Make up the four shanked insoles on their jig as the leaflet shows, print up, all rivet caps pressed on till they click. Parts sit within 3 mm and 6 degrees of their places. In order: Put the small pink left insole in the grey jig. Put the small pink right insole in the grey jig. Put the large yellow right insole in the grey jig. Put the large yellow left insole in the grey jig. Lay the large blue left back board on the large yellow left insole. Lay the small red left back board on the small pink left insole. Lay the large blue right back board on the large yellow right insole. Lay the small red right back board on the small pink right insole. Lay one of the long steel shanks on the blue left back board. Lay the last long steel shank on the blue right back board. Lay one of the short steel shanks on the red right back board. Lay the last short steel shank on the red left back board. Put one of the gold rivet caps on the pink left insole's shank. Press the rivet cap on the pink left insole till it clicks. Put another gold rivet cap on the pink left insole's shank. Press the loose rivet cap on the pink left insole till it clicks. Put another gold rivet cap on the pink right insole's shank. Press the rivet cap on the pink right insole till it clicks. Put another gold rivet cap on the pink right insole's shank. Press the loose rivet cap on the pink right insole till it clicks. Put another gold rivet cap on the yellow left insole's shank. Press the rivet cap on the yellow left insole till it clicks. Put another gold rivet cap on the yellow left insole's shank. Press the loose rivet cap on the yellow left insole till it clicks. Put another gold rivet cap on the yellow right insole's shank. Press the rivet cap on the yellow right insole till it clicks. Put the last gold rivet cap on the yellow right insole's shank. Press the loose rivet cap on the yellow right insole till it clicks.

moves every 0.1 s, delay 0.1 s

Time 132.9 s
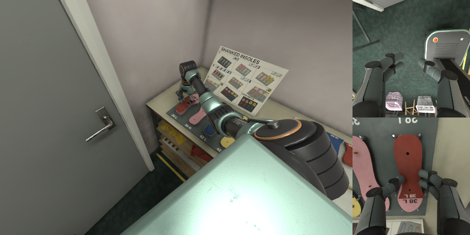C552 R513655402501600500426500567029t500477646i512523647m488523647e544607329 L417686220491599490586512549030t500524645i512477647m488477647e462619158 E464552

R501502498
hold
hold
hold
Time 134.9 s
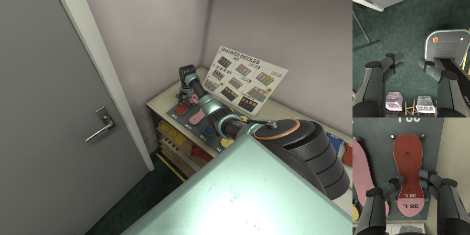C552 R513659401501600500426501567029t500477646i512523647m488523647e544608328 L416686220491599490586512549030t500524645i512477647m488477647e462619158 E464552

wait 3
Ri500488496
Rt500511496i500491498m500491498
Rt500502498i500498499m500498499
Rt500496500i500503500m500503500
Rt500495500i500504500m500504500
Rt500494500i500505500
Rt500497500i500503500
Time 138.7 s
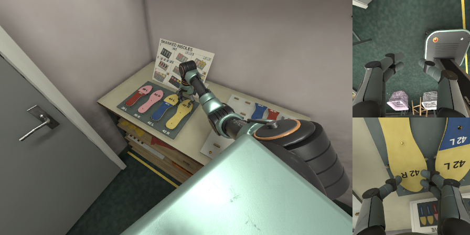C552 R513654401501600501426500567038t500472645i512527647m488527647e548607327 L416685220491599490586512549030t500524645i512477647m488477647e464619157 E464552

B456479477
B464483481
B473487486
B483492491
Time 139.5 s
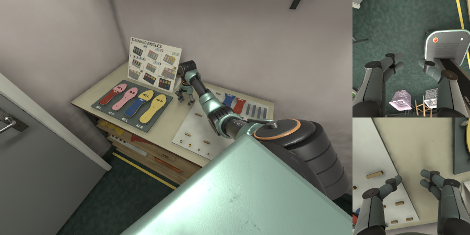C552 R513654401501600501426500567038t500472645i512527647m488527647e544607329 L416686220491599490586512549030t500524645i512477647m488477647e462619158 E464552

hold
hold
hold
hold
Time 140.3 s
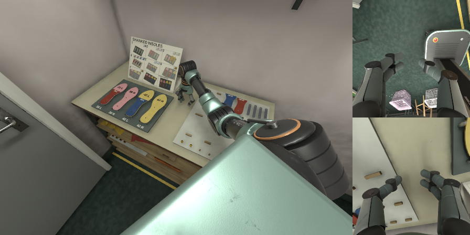C552 R513654401501600501426501567038t500472645i512527647m488527647e545607329 L417686220492599490586512549030t500524645i512477647m488477647e462619158 E464552

R519498501500499500500
R533498503500498500500t500496500i500504500
R545498505500497500500
R553498506500497501500
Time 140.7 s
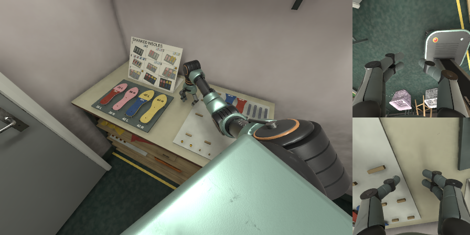C552 R523653402502600500425501566047t500467645i512532647m488531647e555606329 L417686220492599490586512549030t500524645i512477647m488477647e463619158 E464552

R555498506500497501500
R557498506500497500500
R555497506500497500500
R556497506500497500500
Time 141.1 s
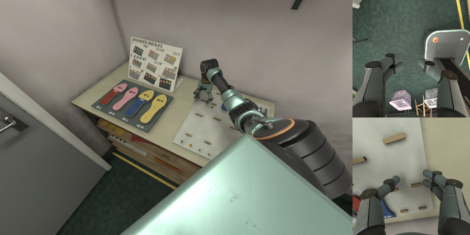C552 R547653405501600500422500562048t500467645i512532647m488532647e570600329 L416686220491599490586512549030t500524645i512477647m488477647e462619158 E464552

R555497505500498500500
R557498505500498500500
R556497506500497500500
R550498505500497500500
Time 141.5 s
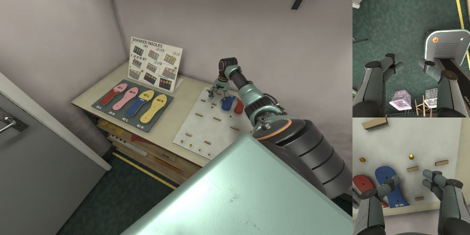C552 R570653408500600500420500559048t500467645i512532647m488532647e580592329 L416686220491599490586512549030t500524645i512477647m488477647e462619158 E464552

R544499505501498500500
R530501503501498500500
R518501501
R507500499
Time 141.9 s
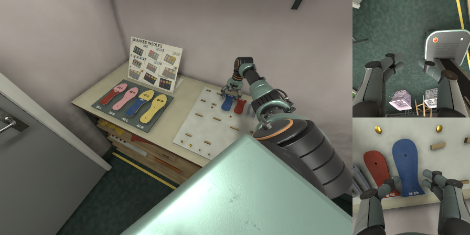C552 R586653410499600500417500557048t500467645i512532647m488532647e582588331 L416686220491599490586512549030t500524645i512477647m488477647e462619158 E464552

hold
hold
hold
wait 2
R499498499
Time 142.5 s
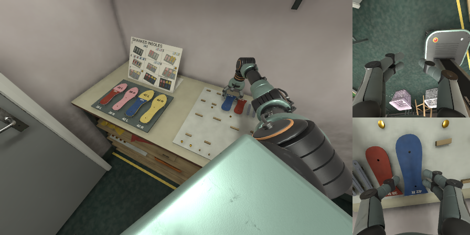C552 R588653410500600500418500557048t500467645i512532647m488532647e582588331 L416686220491599490586512549030t500524645i512477647m488477647e462619158 E464552

hold
R499498499
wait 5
R500502499
R500507499
R500511499
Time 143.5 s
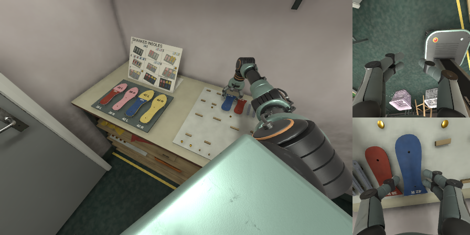C552 R587654410500600500417500556048t500467645i512532647m488532647e581588331 L416686220491599490586512549030t500524645i512477647m488477647e462619158 E464552

R500513499
R499510500
R499506500
R500502499
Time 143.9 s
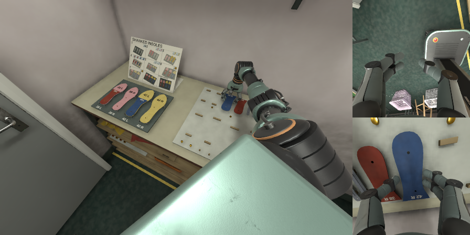C552 R587660411500600500418500557048t500467645i512532647m488532647e578589332 L416686220491599490586512549030t500524645i512477647m488477647e462619158 E464552

R500501498
hold
hold
Rt500504500i500496500m500496500
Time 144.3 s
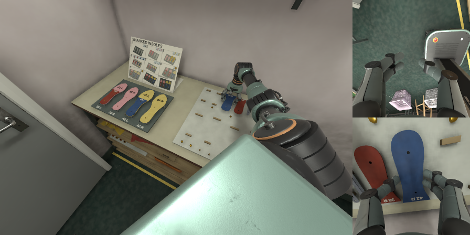C552 R587660410500600500418500557048t500467645i512532647m488532647e578590332 L416686220491599490586512549030t500524645i512477647m488477647e462619158 E464552

Rt500505500i500495500m500495500
Rt500505500i500495500m500495500
Rt500505500i500495500m500495500
Rt500505500i500495500m500495500
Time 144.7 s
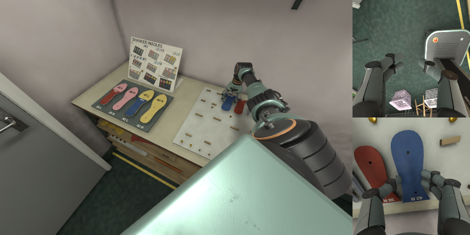C552 R587660411500600500417500556038t500472645i512527647m488527647e578590332 L416686220491599490586512549030t500524645i512477647m488477647e462619158 E464552

Rt500505500i500495500m500495500
Rt500502500i500495500m500498500
Rt500503499i500498499m500497499
Rt500509497i500493498m500493498
Rt500515495i500489496m500489496
R500499499t500516494i500487496m500487496
R500498499
R500496499t500516495
R500490499
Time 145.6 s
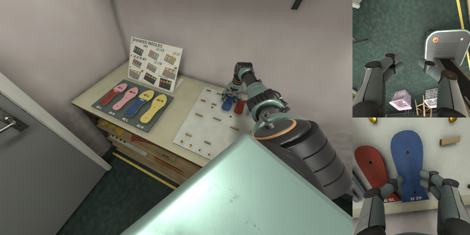C552 R587660411500600500417500556034t500474645i512525647m488526647e578589332 L416686220491599490586512549030t500524645i512477647m488477647e462619158 E464552

R499485498
R499485498
R500488498
R500492499
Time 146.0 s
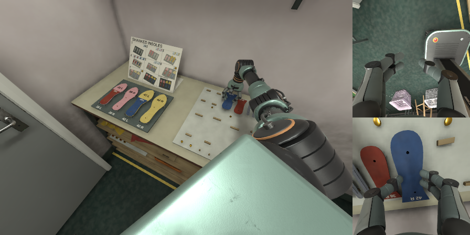C552 R587655410500600500417500557034t500474645i512525647m488526647e581588331 L416686220491599490586512549030t500524645i512477647m488477647e462619158 E464552

hold
hold
hold
R491498497
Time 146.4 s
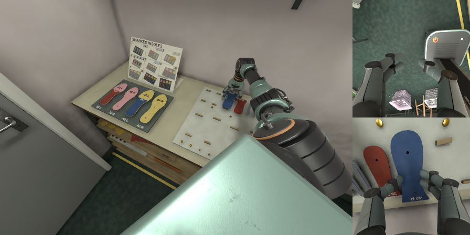C552 R587654410500600500418500557034t500474645i512525647m488526647e581588331 L416686220491599490586512549030t500524645i512477647m488477647e462619158 E464552

R482498495
R468499492
R456499491
R448499489
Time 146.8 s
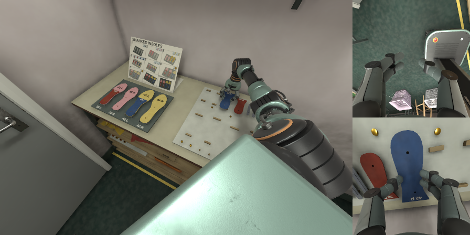C552 R578654409500600500418500557034t500474645i512525647m488526647e581592329 L416686220491599490586512549030t500524645i512477647m488477647e462619158 E464552

R447498489
R446498489
R444499488
R446498489
